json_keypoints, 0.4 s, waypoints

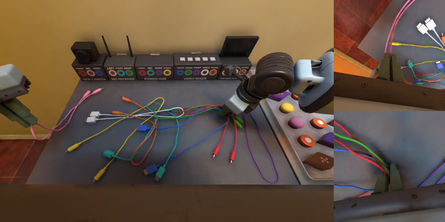R 470 -206 22, 16 16 -97, 70 -71 0, 6. L 359 335 147, -15 -8 -99, 50 -86 -1, 3. Base. Head 0 55. Camera 194 0 427, 57 0 -82, 0 -100 0
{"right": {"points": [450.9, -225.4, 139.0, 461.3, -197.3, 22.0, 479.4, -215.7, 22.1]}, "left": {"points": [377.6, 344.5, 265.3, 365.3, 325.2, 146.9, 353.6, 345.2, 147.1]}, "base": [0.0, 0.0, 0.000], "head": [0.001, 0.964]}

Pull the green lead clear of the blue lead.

{"right": {"points": [451.3, -225.9, 139.4, 463.7, -200.0, 22.5, 477.8, -214.2, 22.5]}, "left": {"points": [334.8, 345.2, 211.2, 306.9, 320.5, 96.7, 298.1, 338.5, 96.7]}, "base": [-0.2, 0.6, -0.001], "head": [-0.004, 0.950]}
